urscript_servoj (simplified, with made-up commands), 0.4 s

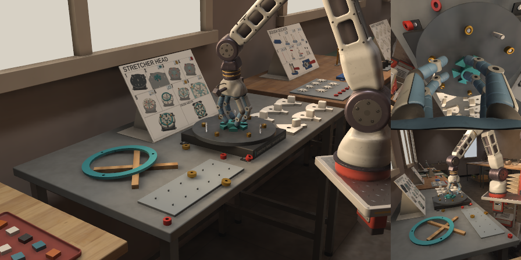R joints 34 16 122 -10 45 24, 632 -267 102, -9 -8 -99, 63 -77 0, 29, tips 18 -22 147, 18 23 147, -18 23 147, -18 -23 147. Torso joints 373. Base. Camera 954 1147 584, -12 -93 -34, -99 14 -2
servoj([0.6000, 0.2727, 2.1264, -0.1719, 0.7810, 0.4104])
rq_move(196)
set_thumb([0.018, -0.022, 0.147])
set_index([0.018, 0.023, 0.147])
set_middle([-0.018, 0.023, 0.147])
set_ring([-0.018, -0.023, 0.147])
set_torso([0.373])
set_base([0.000, 0.000, 0.0000])

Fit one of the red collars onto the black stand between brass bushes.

servoj([0.5418, 0.3132, 2.0780, -0.1249, 0.8712, 0.9855])
rq_move(195)
set_thumb([0.018, -0.023, 0.147])
set_index([0.018, 0.022, 0.147])
set_middle([-0.018, 0.022, 0.147])
set_base([0.000, 0.000, -0.0003])
